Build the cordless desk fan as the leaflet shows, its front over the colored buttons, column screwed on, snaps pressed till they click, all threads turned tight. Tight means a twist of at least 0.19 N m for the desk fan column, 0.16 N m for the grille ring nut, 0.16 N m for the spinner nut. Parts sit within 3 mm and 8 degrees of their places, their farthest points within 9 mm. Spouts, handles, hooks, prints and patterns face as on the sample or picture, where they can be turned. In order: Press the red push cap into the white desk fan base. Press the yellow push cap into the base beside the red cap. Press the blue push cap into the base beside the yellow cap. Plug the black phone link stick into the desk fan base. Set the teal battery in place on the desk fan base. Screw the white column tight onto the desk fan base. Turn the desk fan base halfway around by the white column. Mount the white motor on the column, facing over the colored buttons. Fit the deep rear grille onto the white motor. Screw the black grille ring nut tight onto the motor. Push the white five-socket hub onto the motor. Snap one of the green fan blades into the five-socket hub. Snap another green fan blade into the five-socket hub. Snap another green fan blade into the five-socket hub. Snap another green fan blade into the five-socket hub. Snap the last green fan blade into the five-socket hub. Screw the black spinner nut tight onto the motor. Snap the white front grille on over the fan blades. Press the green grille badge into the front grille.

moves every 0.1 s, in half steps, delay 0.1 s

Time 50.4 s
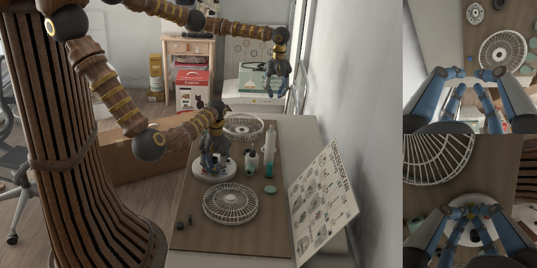C531 R512756618500600500446500584015t500484678i517500678m500519678r483501678e455670531 L587714716500600500423500437033t500526679i526500678m500474678r473500678e488636751

hold
R498510499t499530479i460500468m500457466r541500467
R498522499t499531477i458500465m500455463r543500464
R498524499t499531477
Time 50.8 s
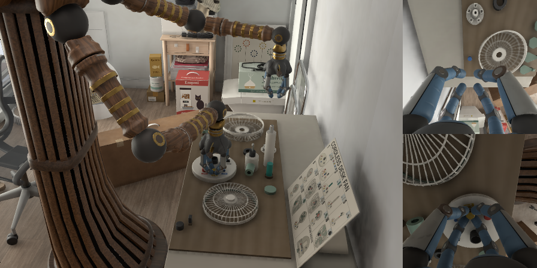C531 R512757618500600500446500584014t500485678i517500677m500518678r483501678e455670531 L587714716500600500423500437033t500526679i526500678m500474678r473500678e488636751

R498532499t500532477r544499464
R498534499
R497538497
hold
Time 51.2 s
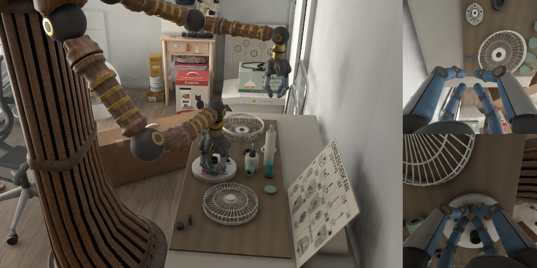C531 R512757618500600500446500584014t500485678i517501677m500518678r483501678e455670532 L586714716500600500423500437033t500526679i526500678m500474678r473500678e489636751

R497536497
R498524499
R498510499
R497500497
R497492497
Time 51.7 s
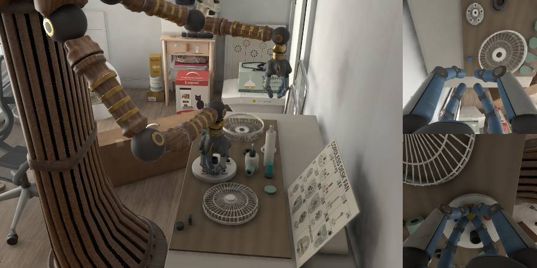C531 R512757618500600500446500584014t500485678i517500677m500518678r483501678e455671531 L587715716500600500423500437033t500526679i526500678m500474678r473500678e488636751

R498490499
R498490499
hold
hold
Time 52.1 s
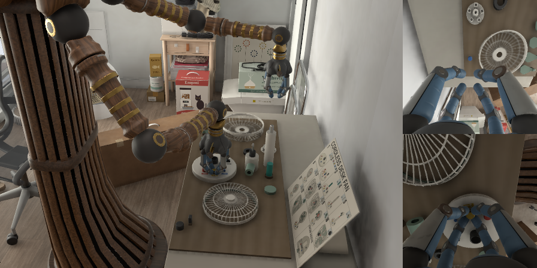C531 R512756618500600500446500584014t500484678i517500677m500518678r483501678e455671531 L587714716500600500423500437033t500526679i526500678m500474678r473500678e488636751

R498496499t500525484i467500476m500464475r535500475 L497508497
R498498499t500509495i488500493m500487493r513500493 L497522497500498500500
R498498499t500499500i501500500m500501500r499500500 L498548499500496500500
R498498499t500499500i501500500 L498574499500494500500
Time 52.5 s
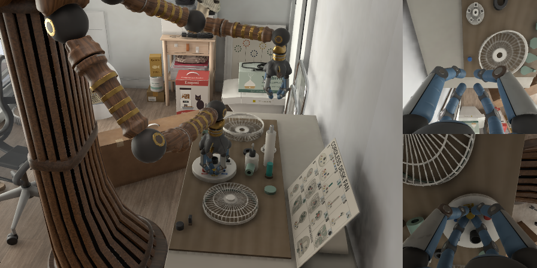C531 R512756618500600500446500584016t500484679i518500678m500519679r483501678e455671531 L587718716499600500423499436033t500526679i526500678m500474678r473500678e488639749

R498492499t500498499i501500499m500501499r499500499 L497600497502492499500e507532459
R498484499i501500499m500501499r499500499 L499614496501492498500e509532452
R496466495502502499500t500494499i505500499m500505499r495500499 L499610498501494498500e510530447
R494452487502504499500t500492501i507500501m500507501r493500501 L498590499501496498500e511524449
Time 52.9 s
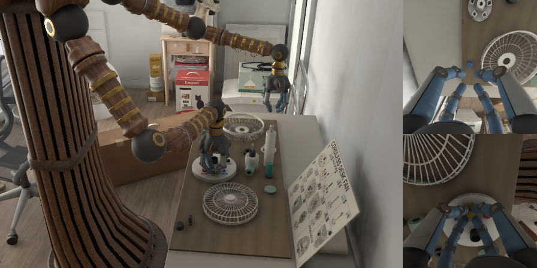C531 R512753618500600500447500585022t500480678i521500677m500522678r480501678e455670530 L587743716499600500427499431033t500526679i526500678m500474678r473500678e489645740

R487446460500510500500m500505501 L495558497
R479450431500516500500e475482443 L498528499
R470464400500520500500r498499500e471462413 L498510499
R463480377499522502500e452462403
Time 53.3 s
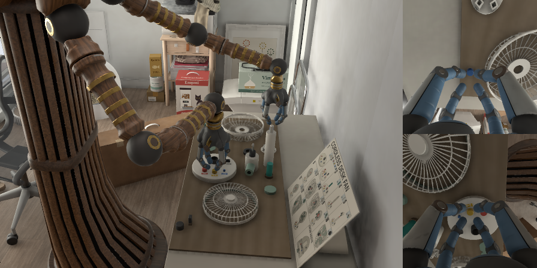C531 R509743608501600501454500589033t500474679i526500678m500526679r474501679e450665516 L587752716499600500428500431033t500526679i526500678m500474678r473500678e490648736

R459494368499524502500e424478409
R455504369501524502500
R453510372499526502500
R455516371499528502500
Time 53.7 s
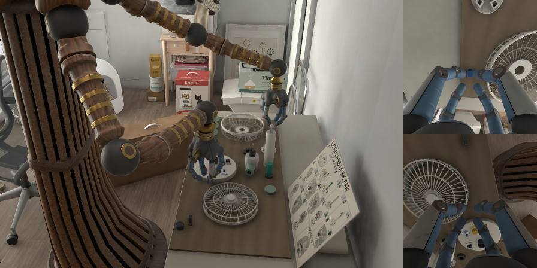C531 R500742580501600501471499596033t500473679i526500678m500526679r473500678e430661498 L587752716500600500428500431033t500526679i526500678m500474678r473500678e490648736

R455520378499528502500
R458520387499528502500e408488461
R463518406498522501500e416502482
R472516429500516500500e435504491
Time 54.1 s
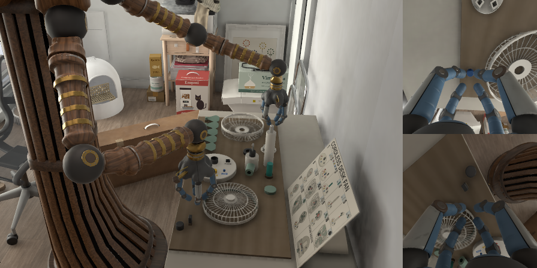C531 R490747552500600500493500600033t500473679i526500678m500526679r473500678e408659489 L587752716500600500428500431033t500526679i526500678m500474678r473500678e490648736

R481510455501510502500
R489504476499506502500
R494502493
R498500499
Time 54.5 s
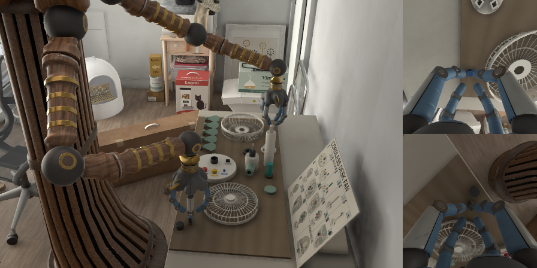C531 R488748546500600501498499600033t500473679i526500678m500526679r473500678e403659487 L587752716500600500428500431033t500526679i526500678m500474678r473500678e490648736

hold
hold
hold
hold
hold
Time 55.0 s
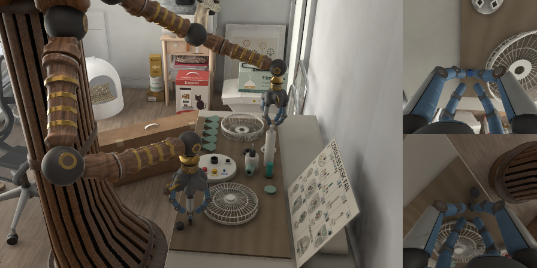C531 R488748546500600500498500600033t500473679i526500678m500526679r473500678e403659487 L587752716500600501428500431033t500526679i526500678m500474678r473500678e490648736

R499500502
hold
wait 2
L497508503
R498498501 L495522504
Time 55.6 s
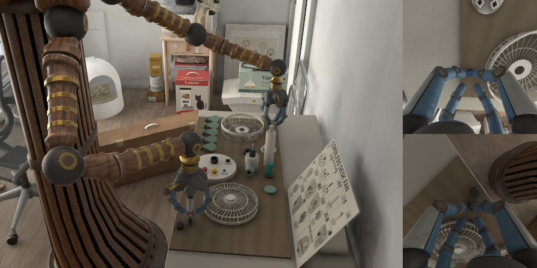C531 R488748546500600500498500600033t500473679i526500678m500526679r473500678e403659488 L587753716500600500428500431033t500526679i526500678m500474678r473500678e490648735

L495536504498498499500
L496540501
L496530501
L496516501
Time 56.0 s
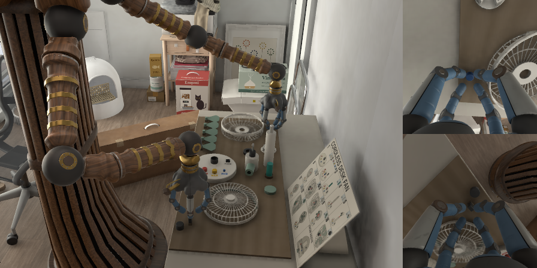C531 R488748546500600500498500600033t500473679i526500678m500526679r473500678e403659488 L587760717500600499428499430033t500526679i526500678m500474678r473500678e491650730

L496506501
hold
hold
hold
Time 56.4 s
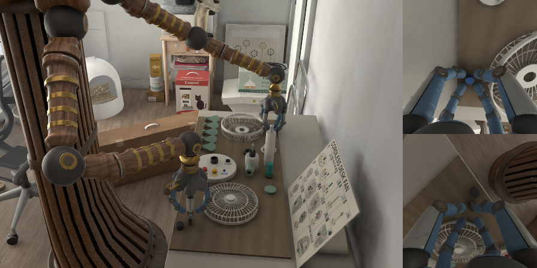C531 R488748546500600500498500600033t500473679i526500678m500526679r473500678e403659488 L587762717500600499428500430033t500526679i526500678m500474678r473500678e491650730

L498498499t500497500i498500500m500502500r502500500
Lt500495500i496500500m500504500r504500500
Lt500495500
Lt500495500i496500500m500504500r504500500
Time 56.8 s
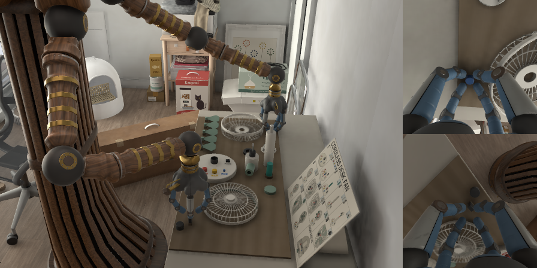C531 R488748546499600500498500600033t500473679i526500678m500526679r473500678e403659488 L587762716500600499428500430026t500522679i524500678m500476678r476500678e491650730

Lt500495500i496500500m500504500r504500500
Lt500495500i496500500m500504500r504500500
Lt500495500i496500500m500504500r504500500
Lt500500499i495500500m500499500r504500500
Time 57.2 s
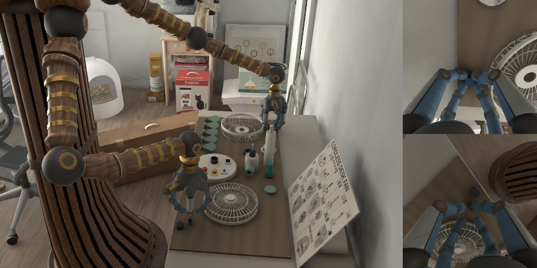C531 R488748546500600500498500600033t500473679i526500678m500526679r473500678e403659488 L587762716500600499428500430019t500517680i519500679m500479679r480500679e491650730

Lt500501499i495500500r499500500
Lt500493497i493500496m500509496r507500496
Lt500483492i480500487m500523488r520500488
Lt500481489i476500483m500527484r526500484
Lt500482489
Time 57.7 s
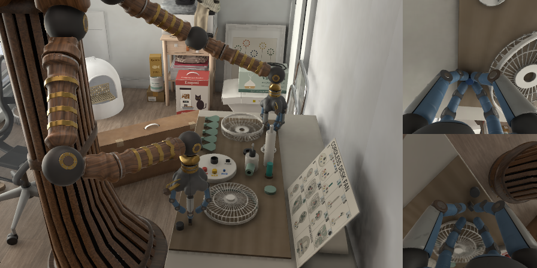C531 R488748546499600500498500600033t500473679i526500678m500526679r473500678e403659488 L587762716500600499428500430015t500515679i516500678m500480679r481500678e491650730

L496492501t500482489m500527484r525500484
L496482501500502500500i477501485m500528483r526500484
L496460501t500482489i476501484m500528482r527500483
L495436497500504500500t500481489m500529482
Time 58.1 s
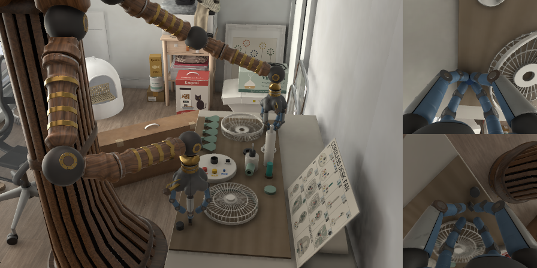C531 R488748546499600500498500600033t500473679i526500678m500526679r473500678e403659488 L587760717500600500428500431015t500515678i516500678m500480679r482500678e489650733

L489410489500508500500t500480487i474500482m500531480r529500481e493478548
L480396474500512500500t500477485i471500479m500534477r532500478e489476551
L464402454501516502500t500476484i469500478m500535475r533500477e485484544
L447422432499520502500e485496529
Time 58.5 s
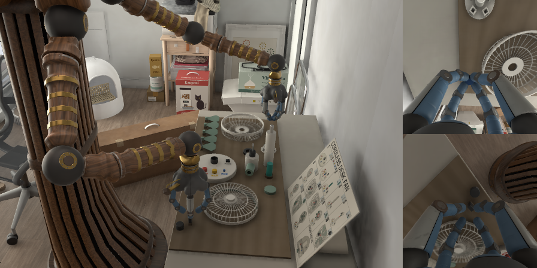C531 R488748546499600500498500600033t500473679i526500678m500526679r473500678e403659488 L582738711501600500422501437015t500515678i516500677m500481678r482500678e485647745

L435450410499524502500r533499477e485506515
L428476398499528502500e489514499
L422498391499530502500e492522488
L421508389499530502500e496524478
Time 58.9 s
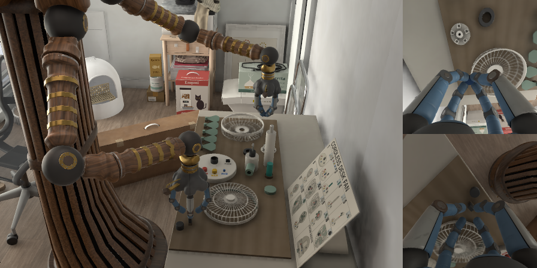C531 R488748546499600500498500600033t500473679i526500678m500526679r473500678e403659488 L570731693501600500413501451015t500515678i516500677m500481678r482500678e480650748

L423516389501530502500i470501479e502524470
L423518391501530502500e505522465
L423518391499532502500e508518462
L425514390499534502500e513516457
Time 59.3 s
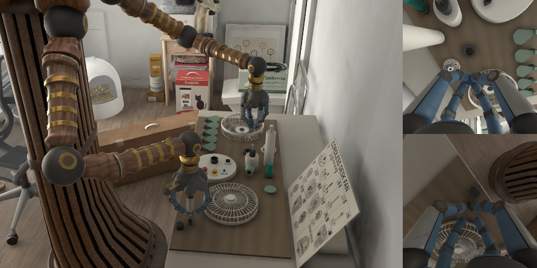C531 R488748546499600500498500600033t500473679i526500678m500526679r473500678e403659488 L551735666500600500403500476015t500515678i516500677m500481678r482500678e480655742

L425514390499534502500e516514454
L427512390498536501500e519512449
L427508390500540500500e524506443
L428508392500542500500e526504439
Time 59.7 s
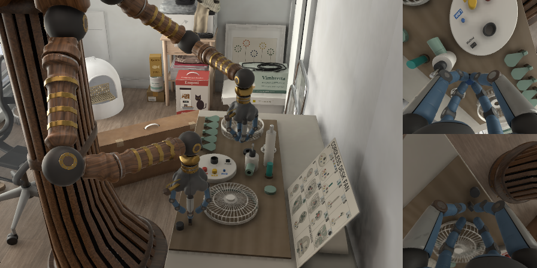C531 R488748546499600500498500600033t500473679i526500678m500526679r473500678e403659488 L538738645500600500400500499015t500515678i516500677m500481678r482500678e484658732

L434516398498542501500i471500480m499536475e526504437
L441526409498542501500e520504438
L457542437498536501500e511506449
L476554465498526501500e503510466
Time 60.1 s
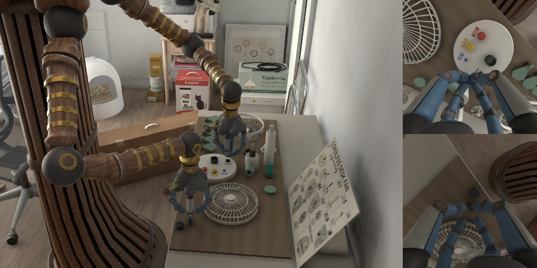C531 R488748546499600500498500600033t500473679i526500678m500526679r473500678e403659488 L524742623500600501405500531015t500515678i516500677m500481678r482500678e488658719

L489544489498514499500
L496524499
L499508504
hold
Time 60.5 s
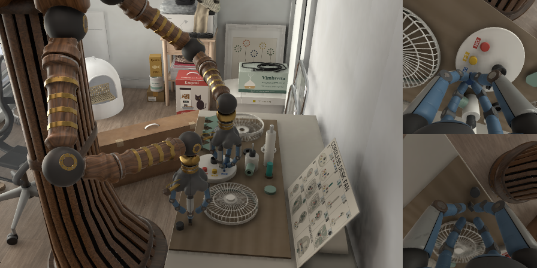C531 R488748546500600500498500600033t500473679i526500678m500526679r473500678e403659488 L522751620500600500408500539015t500515678i516500677m500481678r482500678e487660717

L499498502500500500500t500475483
hold
hold
hold
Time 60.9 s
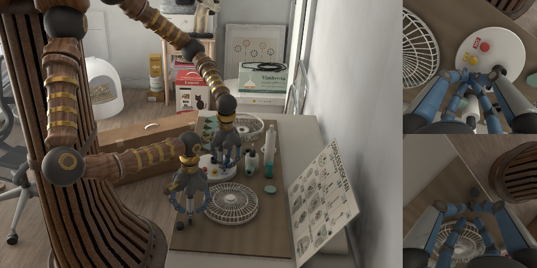C531 R488748546500600500498500600033t500473679i526500678m500526679r473500678e403659488 L522751620500600500408500539015t500515678i516500677m500481678r482500678e488660717

Li472500481m500536474r532499478
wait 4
L499500502
hold
hold
L499498502
hold
hold
L497504503t501475483i473500482m499536474r532498478
L495512504
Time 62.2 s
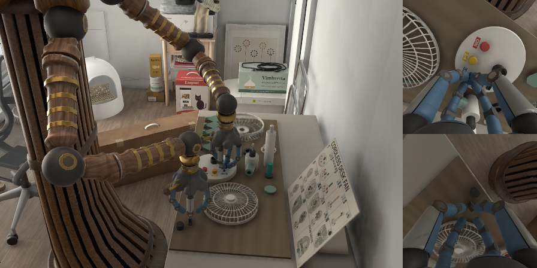C531 R488748546500600500498500600033t500473679i526500678m500526679r473500678e403659488 L522751620500600500408500539014t500515678i516500677m500481678r482500678e487660717

L493516506
L495518505
L497514503
L498510501
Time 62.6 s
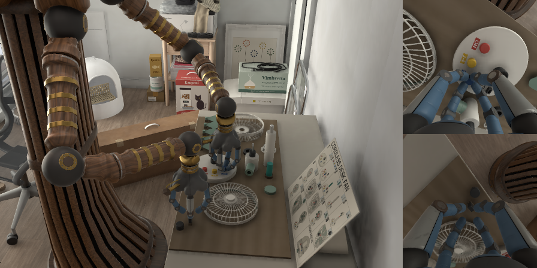C531 R488748546500600500498500600033t500473679i526500678m500526679r473500678e403659488 L521755621500600500408500539014t500515678i516500678m500480678r482499678e486662717

hold
L499500502
hold
hold
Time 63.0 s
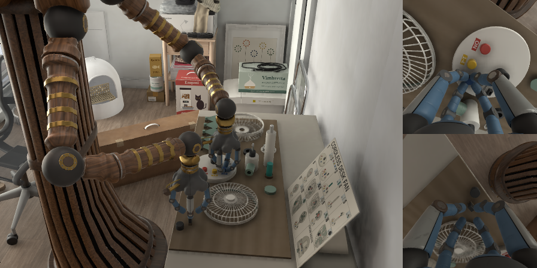C531 R488749546499600500498500600033t500473679i526500678m500526679r473500678e403659488 L521756621500600500408500539014t500515678i516500678m500480678r482499678e486662716

L499510502t501471479i468500478m499542467r537499473
L499520502t501468475i463500472m499546461r541499467
L499526502t501467474m499547460r542499466
L499534502t500469477i458500465m500545464r543501465
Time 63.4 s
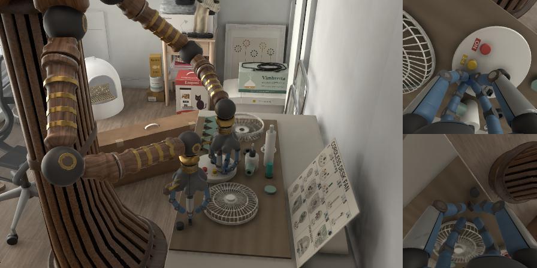C531 R487748546500600500498500600033t500473679i526500678m500526679r473500678e403659488 L521757621501600500408501539014t500514677i516500677m501481678r483500677e485663716

L501534502
L499536502501500502500
hold
L499534502
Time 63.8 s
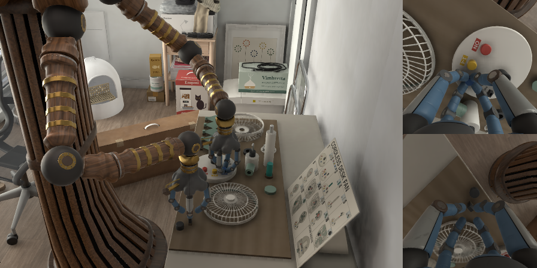C531 R487748546500600500498500600033t500473679i526500678m500526679r473500678e404659488 L521757621500600500408500539014t500514677i516500677m501481678r483501677e485663716

L499522502e501500496
L499508502
L499498502
L499492502
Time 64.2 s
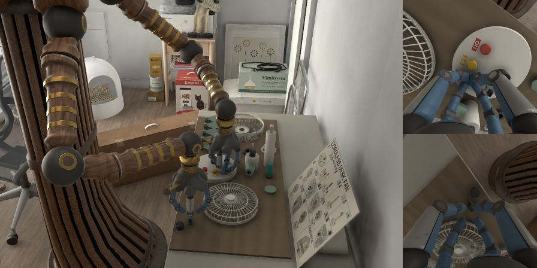C531 R488749546499600500498500600033t500473679i526500678m500526679r473500678e404659488 L522756621500600500408500539014t500515678i516500677m501481678r483501677e486662716

L499490502
hold
L499492502
hold
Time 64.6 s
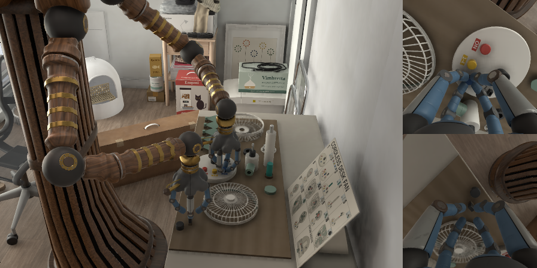C531 R488748546500600500498500600033t500473679i526500678m500526679r473500678e403659488 L521756621500600500408500539014t500514678i516500677m501481678r483501677e486662716

Rt500501499 Lt500476484i467500476m499536475r534499476
Rt500501500i500500501m500500501r501500501 L499496502t500491495i488500493m500513493r513500493
L499500502t500501500i501500500m500499500r499500500
Ri499500500m500499500r501500500 Lt500501500r499500500
Lt500501499i501500499m500499499r499500499
R499500502 L499494502t500502499i501500499m500499499r499500499
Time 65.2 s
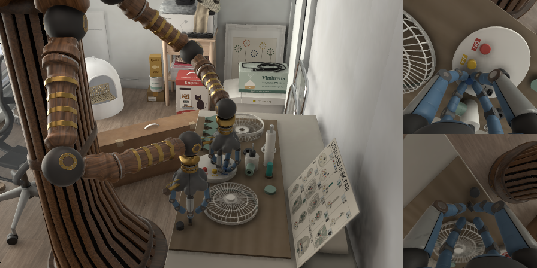C531 R488748546500600500498500600032t500474679i526500679m500526679r474500679e403659488 L522756621500600500408500539019t500517678i519500678m501478679r480501678e486662716

L499484502t500507499i505500499m500495499r495500499
L502462501500502500500t500511500i510500500m499491500r490500500
L512444499500508500500t500509501i509500501m499493501r492499501e523472502
L543436490500518500500i506500502m499497501r495499502e542454488
